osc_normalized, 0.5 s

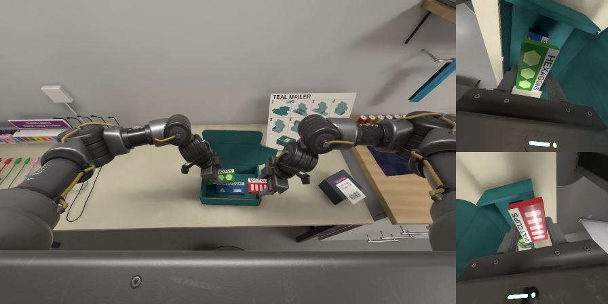R 385 -124 195, 1 34 -94, -100 2 0, 54. L 451 32 145, 0 -38 -92, 100 3 -1, 55. Base. Head 0 55. Camera 123 0 786, 57 0 -82, 0 -100 0

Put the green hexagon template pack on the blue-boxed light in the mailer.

[0.000, 0.000, 0.000, 0.000, 0.000, 0.000, 0.08, 0.007, -0.223, -0.296, 0.156, -0.007, -0.072, 0.05, 0.000, 0.000, 0.000, 0.000, 0.000]
